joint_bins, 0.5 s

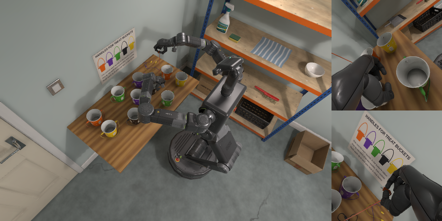R joints 88 37 -63 96 58 -69 36, 603 -116 1145, 29 11 -95, 89 34 31, 0, tips 18 35 107, 19 54 108, 7 45 63, -10 43 56, -22 42 51. L joints 95 32 -98 90 118 -54 -40, 460 28 962, -5 0 -100, 0 100 0, 11, tips 17 -29 106, 17 -66 108, 6 -43 74, -10 -40 66, -21 -40 59. Torso joints 301. Base. Camera -65 790 2143, 27 -45 -85, -80 -60 7

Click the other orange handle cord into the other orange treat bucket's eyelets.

128 128 128 128 128 128 128 1 128 128 128 128 128 128 128 128 128 128 128 128 128 128 128 128 128 128 128 128 128 128 29 128 128 128 128 128 128 128 128 128 128 128 128 128 128 128 128 128 128 128
